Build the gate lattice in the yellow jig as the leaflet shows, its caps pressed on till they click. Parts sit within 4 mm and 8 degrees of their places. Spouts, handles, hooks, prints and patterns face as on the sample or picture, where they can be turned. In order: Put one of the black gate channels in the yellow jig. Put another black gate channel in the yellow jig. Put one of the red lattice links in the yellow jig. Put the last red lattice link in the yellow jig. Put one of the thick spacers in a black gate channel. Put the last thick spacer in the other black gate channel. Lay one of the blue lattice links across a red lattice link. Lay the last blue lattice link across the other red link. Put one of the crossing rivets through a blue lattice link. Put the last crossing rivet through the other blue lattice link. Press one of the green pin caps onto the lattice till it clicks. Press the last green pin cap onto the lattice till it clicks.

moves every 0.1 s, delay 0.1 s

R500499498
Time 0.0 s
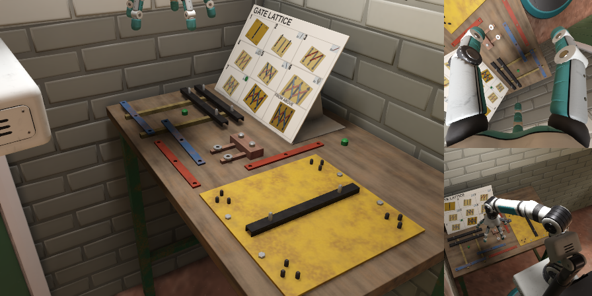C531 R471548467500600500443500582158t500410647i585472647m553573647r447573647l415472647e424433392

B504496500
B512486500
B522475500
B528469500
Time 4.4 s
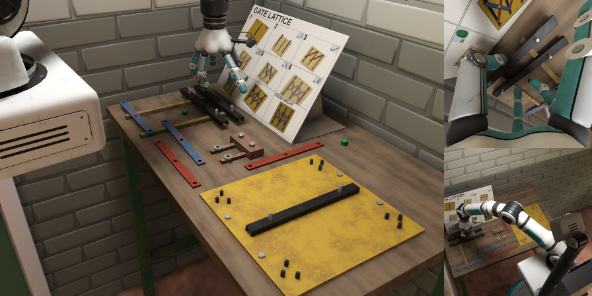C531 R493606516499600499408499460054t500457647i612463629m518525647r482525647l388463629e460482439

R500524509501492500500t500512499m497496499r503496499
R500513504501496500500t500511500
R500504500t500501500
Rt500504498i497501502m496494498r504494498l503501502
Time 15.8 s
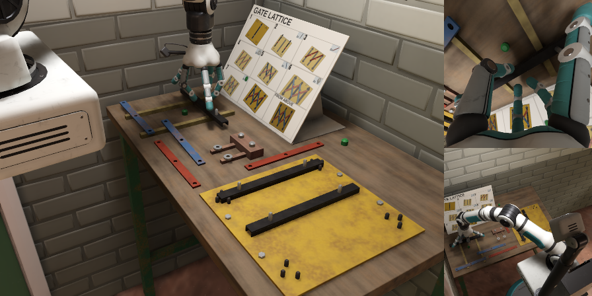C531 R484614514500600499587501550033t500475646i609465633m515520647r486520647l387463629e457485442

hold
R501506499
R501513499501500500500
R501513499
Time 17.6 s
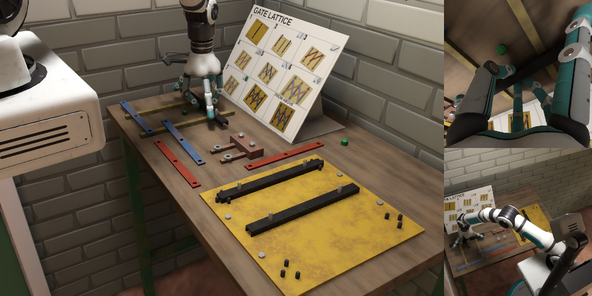C531 R485620515500600500587500550021t500478647i609465633m510513647r490513647l387463629e458489443

Rt500514494i501499499m493491493r506491493l503501503
Rt500521489i498500501m490486489r510487489l506502505
Rt500521488i496501504m491485489r510486489l506502505
R499494499i495502504r509485489l506502505
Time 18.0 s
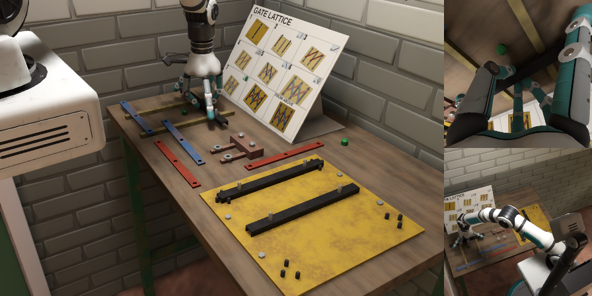C531 R485620515500600500587500550015t500481646i607465635m507512646r493512646l391465633e458489443

R499488499t500520488i496502503m491484489l506502505
R503481493500499500500i496502503r508485490l506502505
R508474483500496500500i495502503m492485489l506502504
R514474471501492500500i495502503l506502504
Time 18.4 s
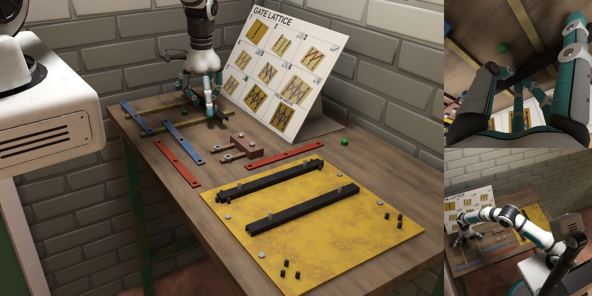C531 R486615513500600500586500551015t500481646i601467639m507512646r493512645l397467638e458483440

R519482460500487500500
R523491452500484500500i495501503m492485490l506502503
R524496450500484500500i495501503m493485490
R524498450500484500500
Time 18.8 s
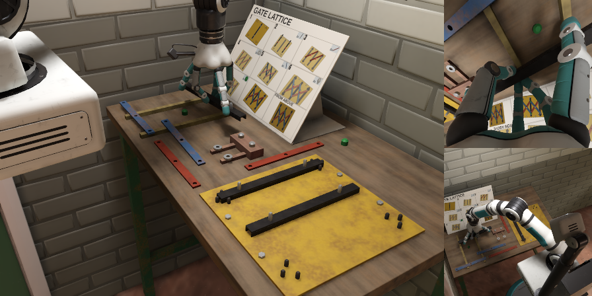C531 R493609498500600500576500565015t500481646i597469641m507511646r493511645l403469641e462473433

R524498451499484500500t500521487l505501502
R523498450499484500500
R523498450500483500500
R524498450500483500500
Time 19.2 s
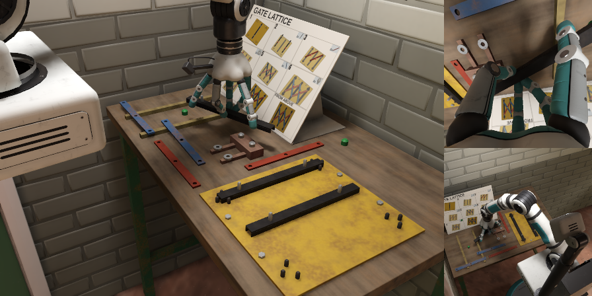C531 R504609477499600500558500581015t500481646i593470644m507511646r493511645l409470644e468466424

R524498451499484500500
R524498451499484500500
R523498450500484499500r507485491l501501501
R524498450500483499500
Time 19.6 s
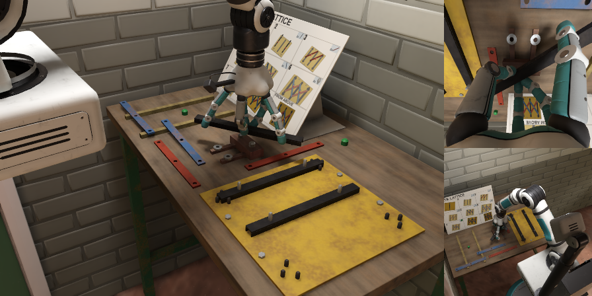C531 R516609453499600500533500594015t500481646i593470644m507511646r493511645l410470644e477461411

R524498451500483500500
R524498451500484500500
R523498451499484500500m494485491
R523498451499484499500
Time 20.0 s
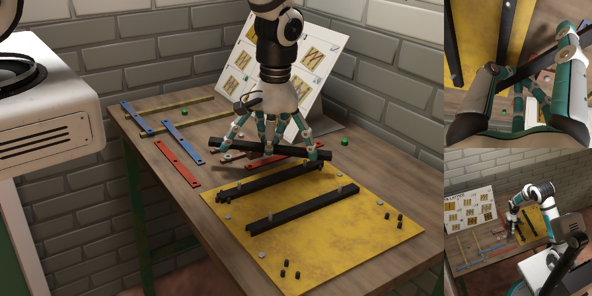C531 R525609434499600501512499599015t500481646i593470644m507511646r493511646l411471645e482459403

R524499450500484499500
R524499450500483500500
R524498451499483500500
R523498451499484499500
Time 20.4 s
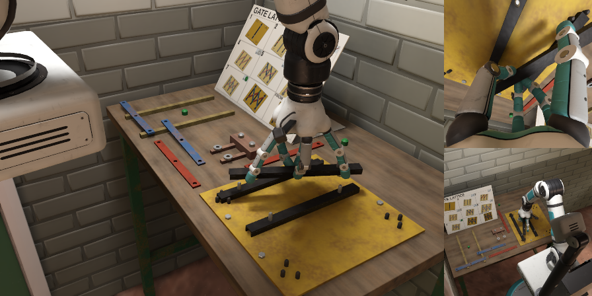C531 R537609410499600501484499599015t500481646i593470644m507511646r493511646l411471645e489459388

R523499451500484499500
R523501451500483500500t500522486r506485490
R523503452499483500500
R519508461499486500500
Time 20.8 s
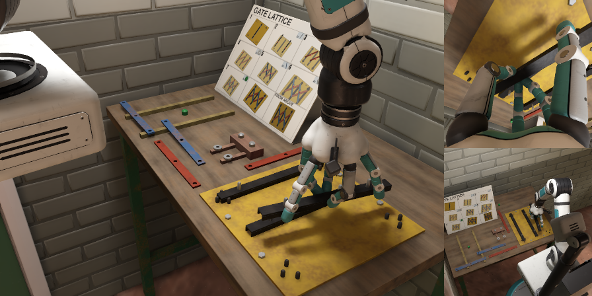C531 R547610389499600501460499592015t500481646i593470644m507512646r493511646l411471645e495461376

R512515476500492499500
R505514489500496499500
R500506496
hold
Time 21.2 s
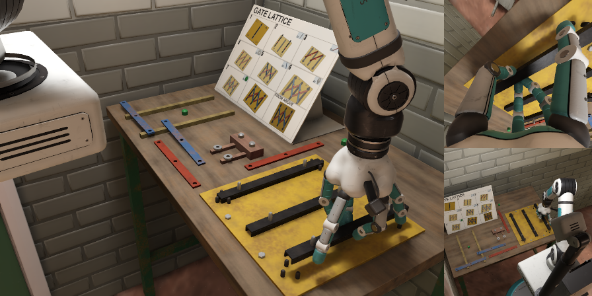C531 R552615380499600501450499587015t500481646i593470644m507512646r493511646l411471645e499466373

R499498500
Rm495484491r506484491
R499499501499500499500
R499501501
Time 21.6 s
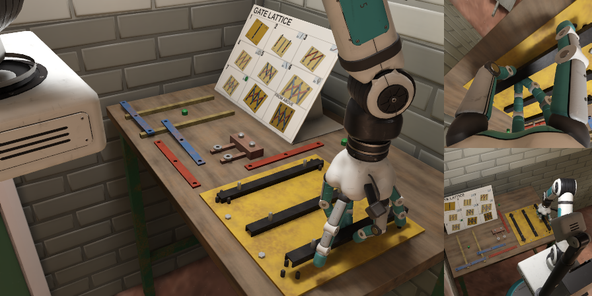C531 R552616380500600500450500587015t500481646i593470644m507512646r493512646l411471645e499466373

R499505501499500499500
R499508500
R499509500
R499508500
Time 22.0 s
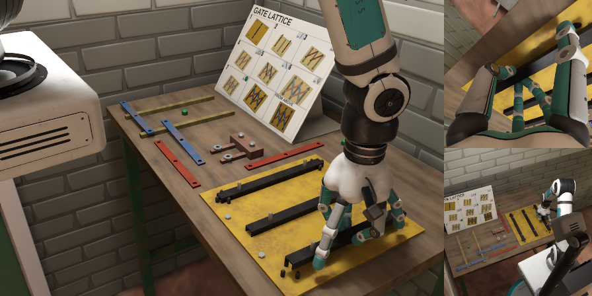C531 R552618380501600499450501587015t500481646i593470644m507512646r493512646l411471645e500468374

R499505500
hold
hold
hold
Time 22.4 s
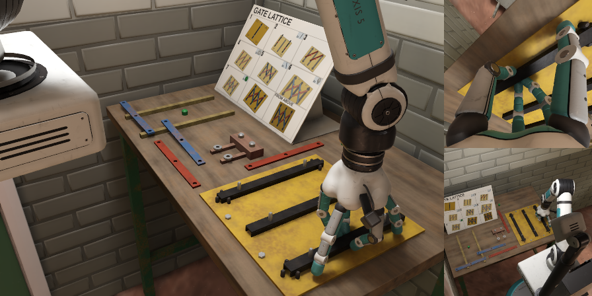C531 R552621380501600499450501587015t500481646i593470644m507512646r493512646l411471645e501470374

hold
hold
hold
R498499500
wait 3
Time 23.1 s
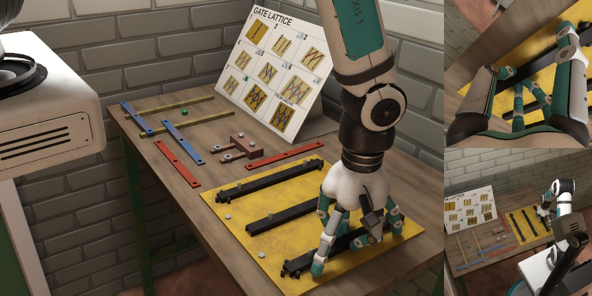C531 R552621380501600499450501587015t500481646i593470644m507512646r493512646l411471645e501470374

R499500500t500512494m498491496r502491496
Rt500499500m500499500r500499500
Rm500501500r500501500
Rm501501500r499501500
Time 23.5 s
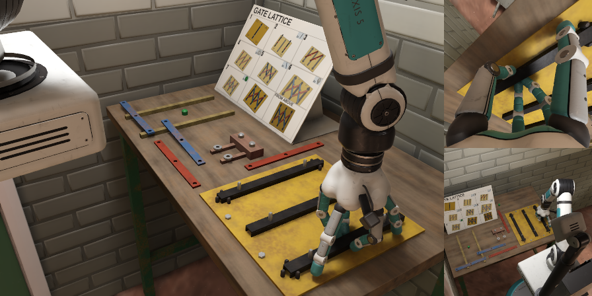C531 R551621380501600499450501587018t500479646i593470644m508513647r493513647l411471645e501470374

Rt500500499
R499500499m501501500r499501500
Rt500497499m502503499r498503499
Rm503503500r497503500
Rt500498501i520494485m500498500r500498500l476492484
Rt500497501m499496500
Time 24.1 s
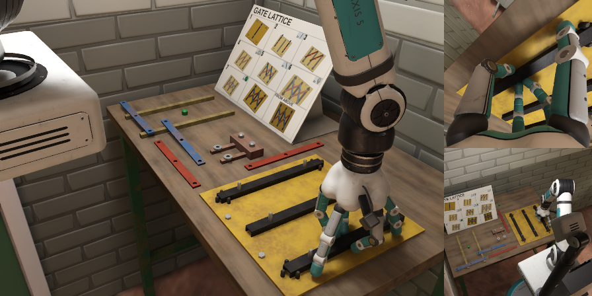C531 R551622380501600499450501587024t500476645i593470644m510516646r490516646l411471645e501470374

Rr502496500
Rm497495500r502495500
Rt500502500m499498499r501498499l498499498
Rt500507498i498500502m497496497r503496497l501500501
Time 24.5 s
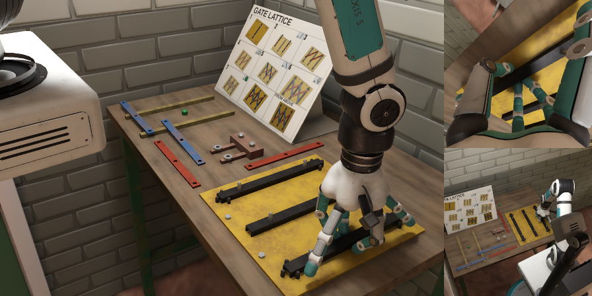C531 R551622380501600499450501587022t500474646i612464630m509513647r491513647l388464630e501470374

Rt500510496i495501504m495493495r505493495l505501504
Rt500509496i494502505m495493495r505493495l506502505
Rt500508496i494502505m495492495r505492495l506502505
Ri494502505l506502505
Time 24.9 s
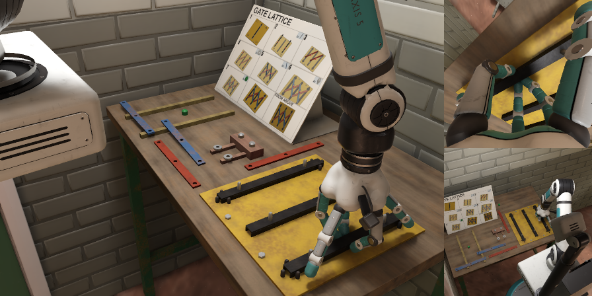C531 R551622380501600499450501587016t500479645i608465633m507511646r493511646l392465633e501470374

Ri494502505l506502505
Ri494502504l506502505
R498499498i494502504l506502504
Ri494502504
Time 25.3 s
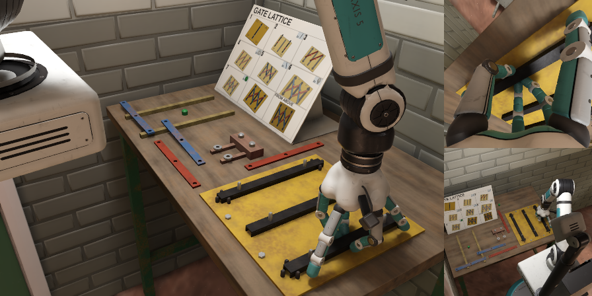C531 R551622380501600499450501587016t500479645i601467639m507511646r493511646l398467639e501470374

R498499498i493502504l502501501
Ri493502504l503501502
Rl504501502
Ri495502502
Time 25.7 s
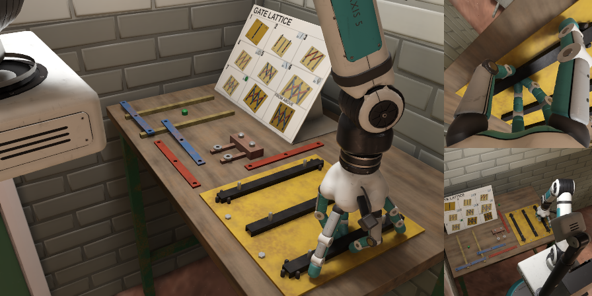C531 R551622380501600499450501587016t500479645i594469643m507511646r493511646l402468641e501470374

hold
Rt500506498i498501501m497494497r504494497
Rt500502499i502499500m499498499r501498499l499500500
Rt500499500i503499499m500501500r500501500
hold
R499499499t500499500m501500500r499501500
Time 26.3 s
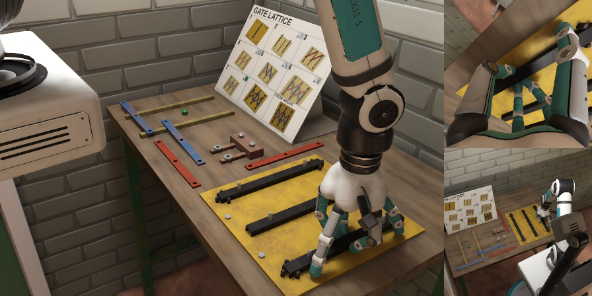C531 R551622380501600499450501587017t500478645i592470644m507512646r492512646l405469643e501470374

Rt500499500m501500500
Rm501500499r499500499
Rr499500499
Rt500501500m501500499
hold
Rt500502500m501500500
Rt500502499
hold
Rt500502499
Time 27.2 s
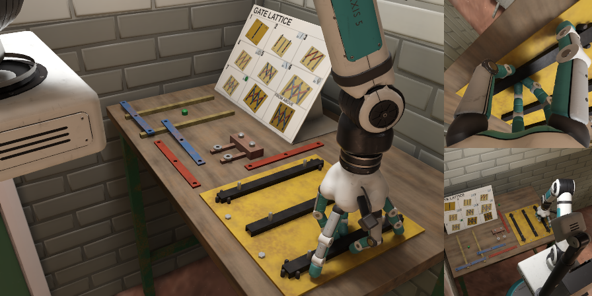C531 R551622380501600499450501587020t500479645i592470644m509514646r491514646l405469643e501470374

Rt500502500
R499497500
R499490500t500503500
R499481500t500503499
R499474499
R499473499501500500500t500499501i509497494m502503501r498503501l492497494
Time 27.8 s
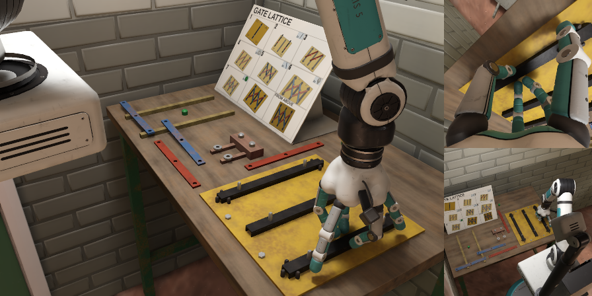C531 R551618380501600499450502587019t500481645i592470644m509514646r491513645l405469643e499467374

R499482500t500497501i513496492m503504501r496504501l491497493
Ri513496492m504504501r496504501l490497493
R499499500500500501500t500498501i511496492l488496491
Rt500499501i508497493
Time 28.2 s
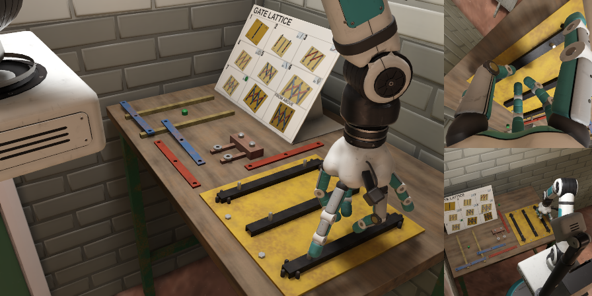C531 R551610380501600500450501587026t500479646i605466636m512517646r488517646l396466636e496462373

Rl494498494
Rt500499500m500501500r500501500l497499497
Rt500490503m506508503r494508503
Rt500468507m518526507r481526507
